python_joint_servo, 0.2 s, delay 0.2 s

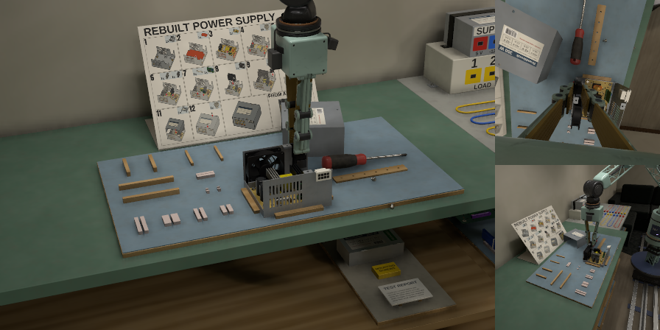R joints 2 55 62 0 64 149, 1028 -30 105, 0 0 -100, -48 88 0, 21. Torso joints 67. Base. Camera 802 1435 816, 20 -86 -46, -98 -21 -3
arm.servo_j([0.032, 0.956, 1.076, 0.004, 1.109, 2.606])
arm.gripper.move(0.021)
torso.move(0.067)
base.move(0.000, 0.000, 0.000)

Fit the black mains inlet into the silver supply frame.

arm.servo_j([0.031, 0.956, 1.078, 0.003, 1.105, 2.607])
arm.gripper.move(0.032)
